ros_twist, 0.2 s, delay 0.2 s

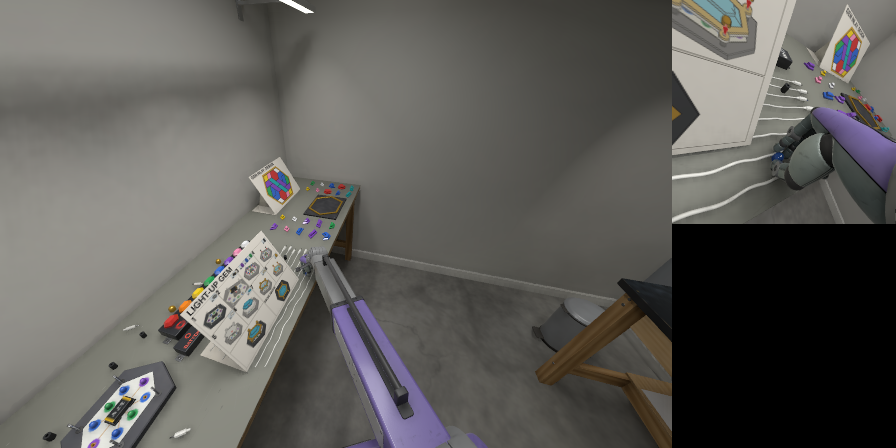R 819 131 878, 0 0 -100, 95 30 0, 9, tips 15 34 122, 24 58 122, 6 58 123, -9 32 78, -18 32 70. Base. Camera 43 153 1703, 80 -17 -57, -21 -98 0

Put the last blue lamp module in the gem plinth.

twist: {linear: {x: -0.004, y: 0.003, z: 0.020}, angular: {x: 0.00, y: 0.00, z: 0.00}}
gripper: {position: 0.000}
thumb: {thumb_x: 0.000, thumb_y: 0.000, thumb_z: 0.000}
index: {index_x: -0.002, index_y: -0.006, index_z: -0.005}
middle: {middle_x: 0.001, middle_y: -0.007, middle_z: -0.004}
ring: {ring_x: 0.001, ring_y: -0.004, ring_z: -0.014}
little: {little_x: 0.005, little_y: 0.000, little_z: -0.013}
cmd_vel: {linear: {x: 0.000, y: 0.000}, angular: {z: 0.00}}
